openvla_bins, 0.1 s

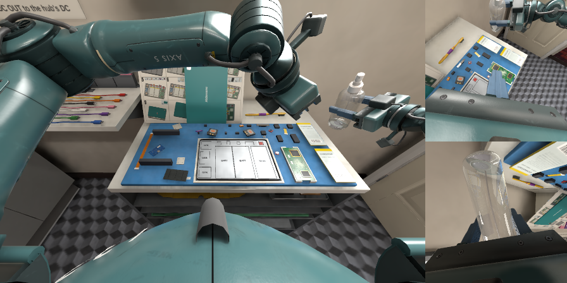R 429 -125 469, -32 -47 82, -82 58 1, 58. L 187 -68 321, 65 29 71, 36 71 -61, 0. Base. Head 0 46. Camera 388, 0 -70 -72

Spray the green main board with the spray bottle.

130 129 127 131 133 129 121 132 128 128 128 130 126 0 128 128 128 128 128
